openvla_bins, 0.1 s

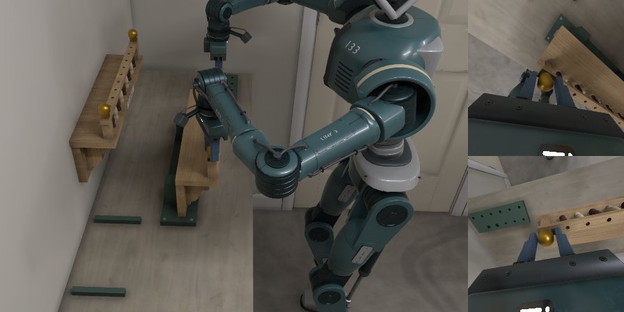R -47 -263 1634, -2 76 65, -2 65 -76, 36. L -57 -11 1334, -2 77 64, -35 -60 71, 36. Base. Camera 1094, 2 -77 -64

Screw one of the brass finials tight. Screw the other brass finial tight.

128 128 128 128 124 125 83 128 128 128 128 123 124 83 128 128 128
